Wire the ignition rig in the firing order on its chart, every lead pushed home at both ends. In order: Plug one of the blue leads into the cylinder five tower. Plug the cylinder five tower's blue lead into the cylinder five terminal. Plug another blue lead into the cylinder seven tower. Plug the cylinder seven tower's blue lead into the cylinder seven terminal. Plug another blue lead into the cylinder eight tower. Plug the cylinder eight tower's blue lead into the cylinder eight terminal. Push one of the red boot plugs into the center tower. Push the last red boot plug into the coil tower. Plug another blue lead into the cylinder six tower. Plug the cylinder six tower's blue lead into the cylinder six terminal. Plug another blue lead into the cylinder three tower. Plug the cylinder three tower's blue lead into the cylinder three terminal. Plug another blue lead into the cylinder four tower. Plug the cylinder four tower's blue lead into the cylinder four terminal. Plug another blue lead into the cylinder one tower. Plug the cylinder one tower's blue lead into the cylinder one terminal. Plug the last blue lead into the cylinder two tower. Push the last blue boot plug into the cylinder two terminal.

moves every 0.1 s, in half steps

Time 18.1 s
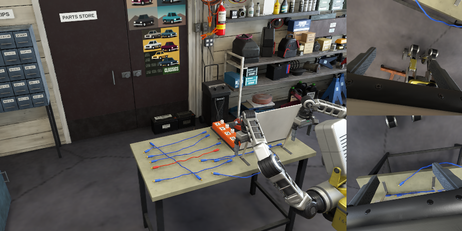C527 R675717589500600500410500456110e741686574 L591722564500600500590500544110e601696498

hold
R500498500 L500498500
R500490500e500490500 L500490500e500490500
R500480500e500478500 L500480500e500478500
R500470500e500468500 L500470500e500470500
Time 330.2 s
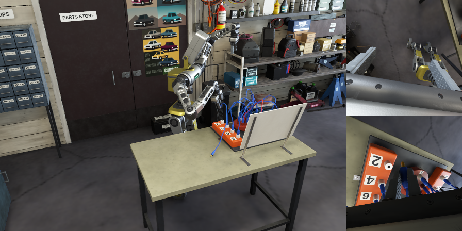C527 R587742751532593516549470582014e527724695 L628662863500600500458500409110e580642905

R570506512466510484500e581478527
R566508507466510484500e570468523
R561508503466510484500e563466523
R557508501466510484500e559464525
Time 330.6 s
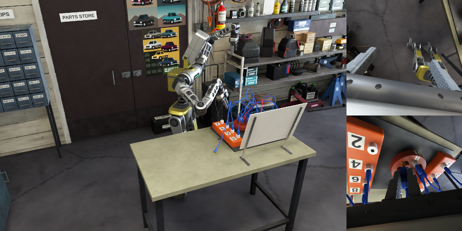C527 R602743753543590489553485584014e544718701 L628662863500600500458500409110e580642905

R556508494466508484500e553462526
R557510487467508486500e544474526
R561518474477506492500e526490518
R564530463488504495500e508500507
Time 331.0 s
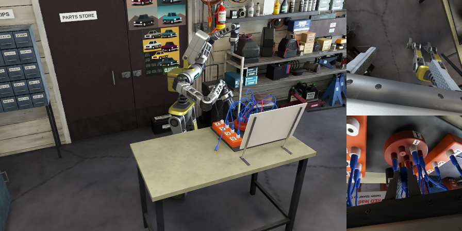C527 R614746750549581467557499582014e553713706 L628662863500600500458500409110e580642905

R547540470
R523546483
R508544493
R502534499
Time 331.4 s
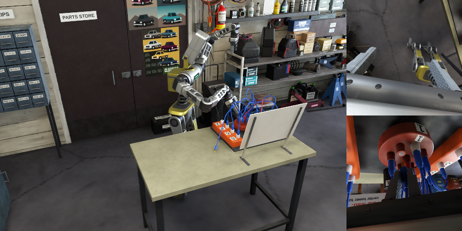C527 R621755745550579465558500582014e552716706 L628662863500600500458500409110e580642905

R501518502
R498508501
hold
hold
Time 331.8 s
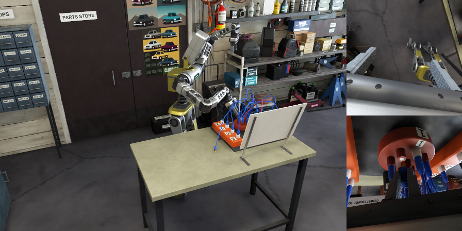C527 R621758746550579465557500582014e551718706 L628662863500600500458500409110e580642905

hold
hold
R502498499
hold
hold
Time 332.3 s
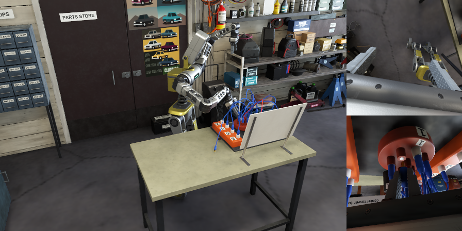C527 R621757745550579465558500582014e551717706 L628662863500600500458500409110e580642905

hold
R501506502498500501500
R501510502497500499500
R500512500
R499514498
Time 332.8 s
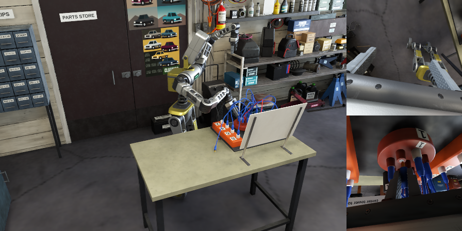C527 R622759746550579464557500582014e552718707 L628662863500600500458500409110e580642905

R499526498501500502500
R499536498
R499540498502500504500
R500536496503500505500
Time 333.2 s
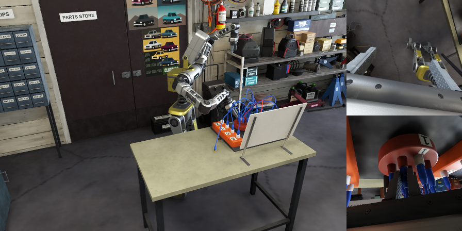C527 R621764745550579464558500582014e551721707 L628662864500600500458500409110e580642905

R500530496
R501528497
R500514500500500504500
R501498502498500501500e504492500
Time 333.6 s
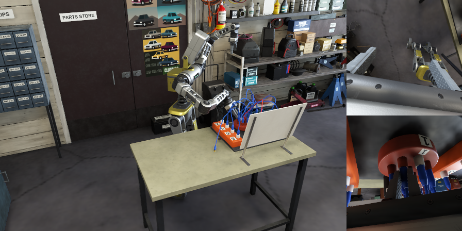C527 R621764745550579464558500582014e551721707 L628662864500600500458500409110e580642905

R501494502
hold
hold
hold
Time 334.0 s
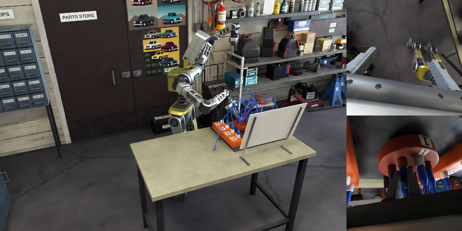C527 R621764745549579464558501582014e551720707 L628662863500600500458500409110e580642905

R501496502
R501500502
R500506500500500500510
R500506500500500500507
hold
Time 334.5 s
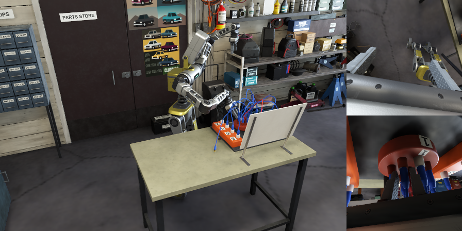C527 R621764746549579464558501582022e551720708 L628662863500600500458500409110e580641905

R500504500
R498498501
R490476508
R481450515
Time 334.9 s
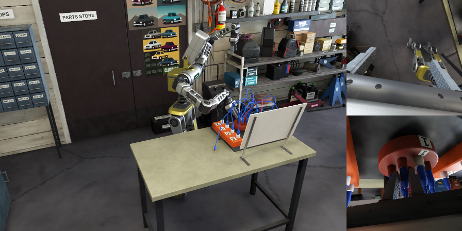C527 R621762746549579464558501582021e551720707 L628662863500600500458500409110e580642905

R469432522499498498500
R459426525500498500500e509470495
R452430521503494510500e509458491
R451438518505488518500e506440485
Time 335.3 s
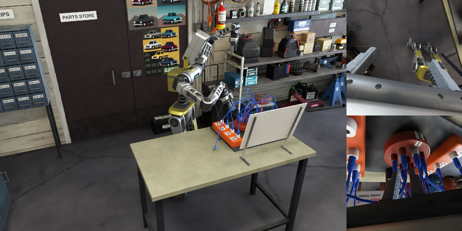C527 R612747751549580466556501583021e553713706 L628662863500600500458500409110e580642905

R452454513506482524500e497428479
R452468508507476530500e487430475
R449478503508474532500e477442474
R445482500509474529500e469464473
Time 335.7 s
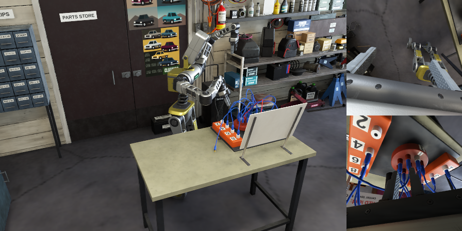C527 R603740753539589476543506590021e550699701 L628662863500600500458500409110e580642905

R441488496508474527500
R439492492507472526500
R439498488507472526500
R438500482508470523500
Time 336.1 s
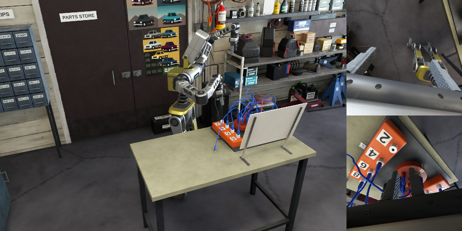C527 R589737752522597489519507598021e542697696 L628662863500600500458500409110e580641905

R438504475508468523500
R438508470507468521500
R440512462506468519500
R443516454503468519500
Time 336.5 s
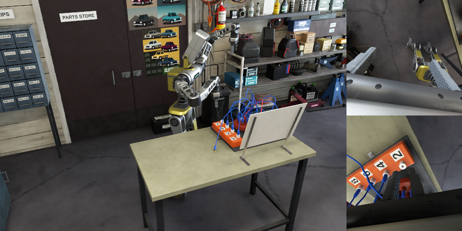C527 R575739745508600498494502600021e528698689 L628662863500600500458500409110e580641905

R444520448503466519500
R445522446502464517500
R448524442501464515500
R449524437501464513500
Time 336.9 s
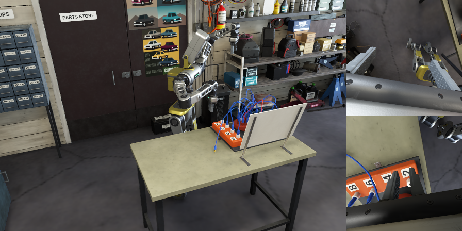C527 R563743733496600501469498595021e512699686 L628662863500600500458500409110e580641905

R454526429501464513500
R463528424498462513500
R475530418494462510500
R487530414491462509500
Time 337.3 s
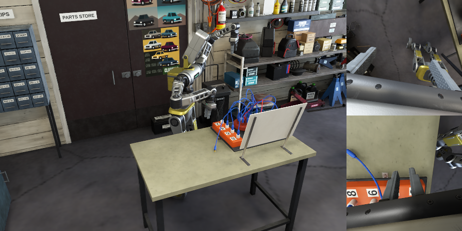C527 R555749717487599497444495583021e498699686 L628662863500600500458500409110e580641905

R497528411491462509500
R503528409489464508500
R508526411488464507500
R510526410486464508525
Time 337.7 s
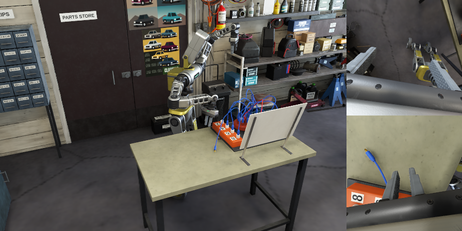C527 R555756698483598486424496565021e495699686 L628662863500600500458500409110e580641905

R510526410483464507500
R510528415481466506500
R515534419478466505500
R520540425478466505500
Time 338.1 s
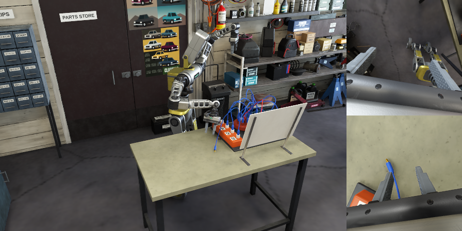C527 R557762679483594469410499545046e495701686 L628662863500600500458500409110e580641905

R531548444476470506500
R540554464478472505500
R540550485484480504500
R532542501489488501500e537518500
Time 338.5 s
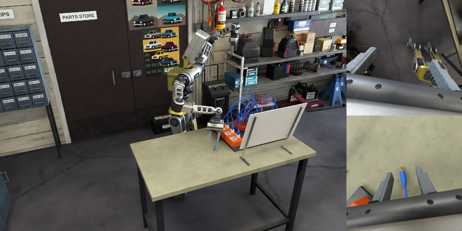C527 R563772670486588454404499527046e502706686 L628662863500600500458500409110e580641905

R521524505493494499500e522506499
hold
R501498502500500500500
hold
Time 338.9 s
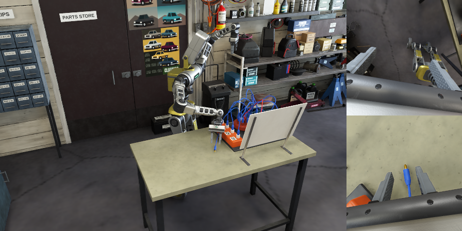C527 R566776670488586450403500524046e505707686 L628662863500600500458500409110e580642905

R500504500502500499479
R500522500
R497540499502502499500
R500542500503502501500
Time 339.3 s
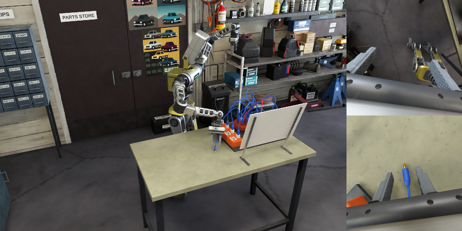C527 R566780670488586451403500525043e506708687 L628662863500600500458500409110e580642905

R500536500
R498528501502500499500
R498522501
R501512502
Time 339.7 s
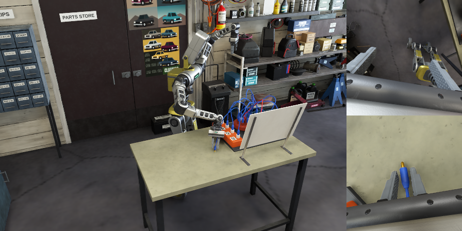C527 R566786670487587452403500525025e507711687 L628662863500600500458500409110e580642905

hold
hold
R499500498500500500475
hold
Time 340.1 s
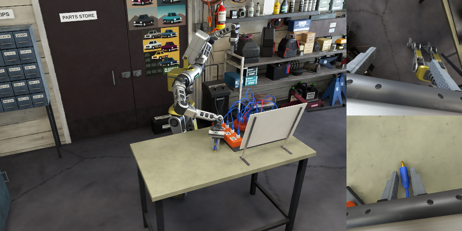C527 R566787670488587452403500525015e507711687 L628662863500600500458500409110e580642905

hold
hold
R501494502
R500474504501502497500
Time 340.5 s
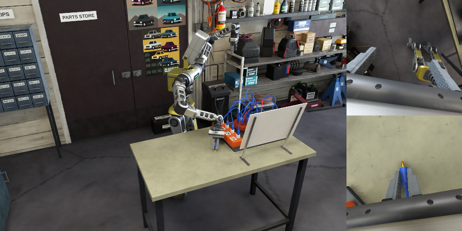C527 R566786671488587452403500525014e507711687 L628662863500600500458500409110e580642905

R499450507505504493500
R497432511513508486500
R497424515520510478500
R498422522523512476500
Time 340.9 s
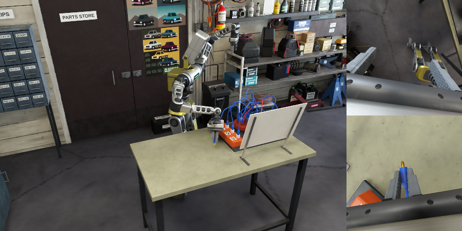C527 R566771673497592462406509531014e499705686 L628662863500600500458500409110e580642905

R497428524524514478500
R498456517515510485500
hold
R501500502
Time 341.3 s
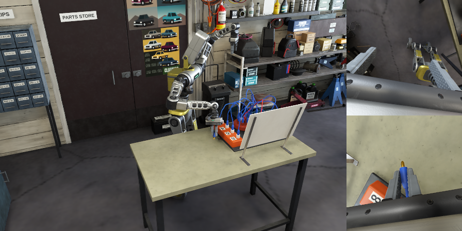C527 R565764676503595470409515538014e492701687 L628662863500600500458500409110e580642905

hold
hold
R496488523508502493500
R493476549517506486500
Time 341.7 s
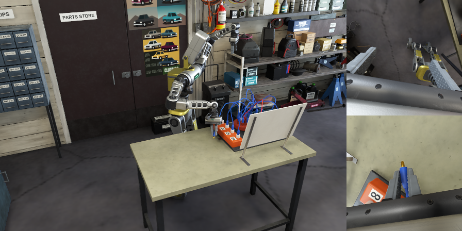C527 R565763678504596472409515538014e491700687 L628662863500600500458500409110e580642905

R491468567524510482500
R492466573528512480500
R497468577530512479500
R502470579530512479500
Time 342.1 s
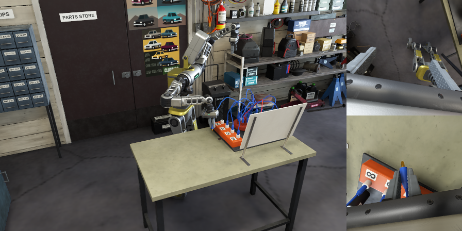C527 R564755696519598493416520551014e483697689 L628662863500600500458500409110e580642905

R507476580531512481500
R515480581532512480500
R519486581533512482500
R524490581532512483500
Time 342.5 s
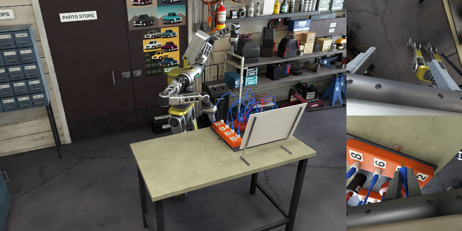C527 R567751713533593513424518563014e479695690 L628662863500600500458500409110e580642905

R530492579532510483500
R536496578534510483500
R541500575534510483500
R546504571533510484500
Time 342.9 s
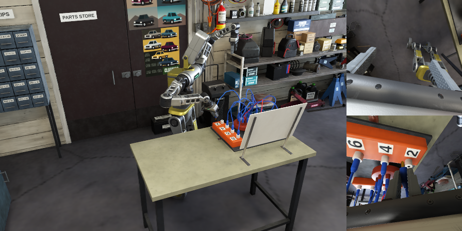C527 R575750730546583531432511572014e482697689 L628662863500600500458500409110e580642905

R552510562532510487500
R558516555530508488500e549524489
R553522542520504491500e550522491
R540526528509502495500e547520495
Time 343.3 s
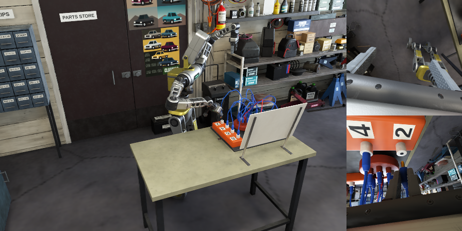C527 R587754741553573543436502576014e492702687 L628662863500600500458500409110e580641905

R523530517
R508526507
R501516502
hold
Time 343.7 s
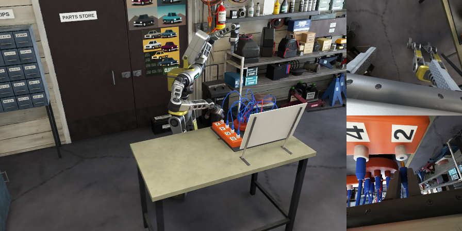C527 R589759742554572543436502577014e496705687 L628662863500600500458500409110e580642905

hold
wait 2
R502504499
R502510499502500499500
R500512500
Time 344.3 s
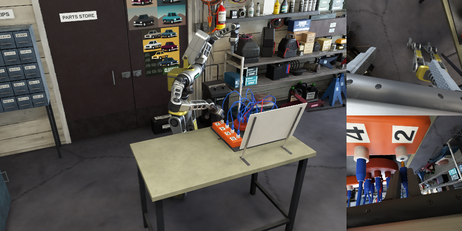C527 R589760742554572544436501577014e496705687 L628662863500600500458500409110e580642905

R500514500
R499526498499500503500
R499536498
R500538496497502504500
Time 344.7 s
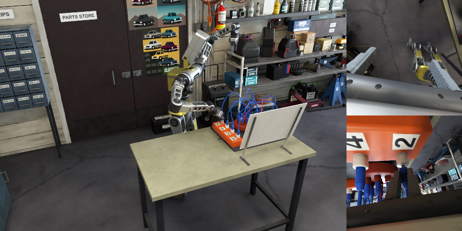C527 R589764742554572544436501577014e497707687 L628662864500600500458500409110e580641905

R500534496497502506500
R500528496
R499526494
R500512496496500502500
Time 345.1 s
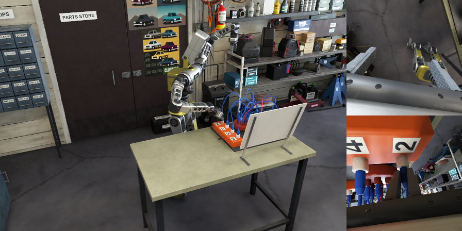C527 R589765742554572544436501577014e497707687 L627662864500600500458500409110e580641905

R499498498498500501500
R499494498499500498500
hold
hold
